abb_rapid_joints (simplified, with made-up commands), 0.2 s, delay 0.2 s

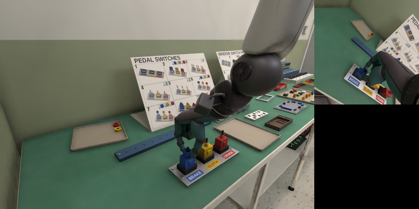R joints 48 42 17 135 -5 -31 -18, 392 -149 70, 0 0 -100, 96 -28 0, 9, tips 15 29 125, 17 61 126, 6 45 70, -10 42 62, -21 41 55. Torso joints 765. Base. Camera 265 191 330, 50 -78 -36, -84 -54 0
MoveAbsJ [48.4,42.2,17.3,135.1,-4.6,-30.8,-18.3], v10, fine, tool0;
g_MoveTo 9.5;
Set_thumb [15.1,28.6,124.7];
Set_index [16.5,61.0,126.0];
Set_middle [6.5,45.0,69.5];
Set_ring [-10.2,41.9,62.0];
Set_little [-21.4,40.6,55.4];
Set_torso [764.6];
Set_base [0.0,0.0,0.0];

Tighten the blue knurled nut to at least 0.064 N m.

MoveAbsJ [48.3,42.3,17.3,134.9,-4.4,-30.7,-18.3], v10, fine, tool0;
g_MoveTo 16.2;
Set_thumb [13.0,24.2,124.8];
Set_index [17.1,65.8,126.2];
Set_middle [6.5,45.0,68.6];
Set_ring [-10.2,41.8,62.2];
Set_little [-21.1,40.6,55.3];
